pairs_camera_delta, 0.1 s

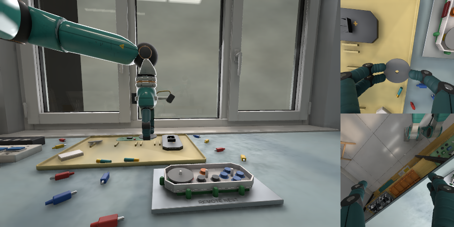R 369 -50 -35, 0 99 10, -83 -5 56, 126, tips 0 -75 146, 12 74 147, -12 74 147. L -68 72 409, 1 99 11, 12 11 -99, 43, tips 0 31 130, 12 -29 130, -12 -29 131. Base. Head 34 6. Camera 183, 0 -100 -10

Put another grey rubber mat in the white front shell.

R: position x=+0 y=+0 z=+0 | L: position x=+46 y=+3 z=-41 rotation rx=+0.0 ry=+1.0 rz=-0.4 grip=-15 thumb thumb_x=+0 thumb_y=-4 thumb_z=-2 index index_x=+0 index_y=+3 index_z=-1 middle middle_x=+0 middle_y=+4 middle_z=-2 | base forward=+0 left=+0 turn_left=+0.0
